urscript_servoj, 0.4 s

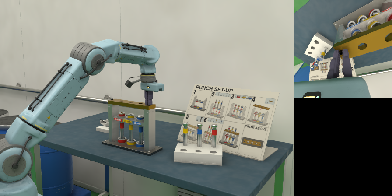R joints 20 38 21 63 -43 98 -19, 651 -101 225, 0 0 -100, 22 98 0, 8. Torso joints 377. Base. Camera -463 -901 497, 80 58 -18, 59 -81 0
servoj([0.3576, 0.6603, 0.3710, 1.0931, -0.7485, 1.7101, -0.3268])
rq_move(226)
set_torso([0.377])
set_base([0.000, 0.000, 0.0000])

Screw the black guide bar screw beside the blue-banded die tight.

servoj([0.2618, 0.6526, 0.1768, 1.0768, -0.6272, 1.7010, 0.4757])
rq_move(255)
